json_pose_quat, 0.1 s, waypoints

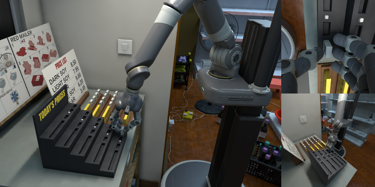R 537 220 924, 20 -3 -98, 97 -14 20, 16, tips 0 -21 176, 30 18 178, 0 19 178, -30 18 178. Base. Camera 478 1088 1541, -1 -89 -46, -100 -1 4
{"arm": {"position": [0.537, 0.220, 0.924], "rotation": [0.075, 0.751, 0.653, 0.065], "gripper": 0.016, "thumb": [0.000, -0.021, 0.176], "index": [0.030, 0.018, 0.178], "middle": [0.000, 0.019, 0.178], "ring": [-0.030, 0.018, 0.178]}, "base": [0.000, 0.000, 0.000]}

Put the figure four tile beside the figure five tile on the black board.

{"arm": {"position": [0.538, 0.211, 0.933], "rotation": [0.077, 0.751, 0.653, 0.063], "thumb": [0.000, -0.020, 0.175]}}
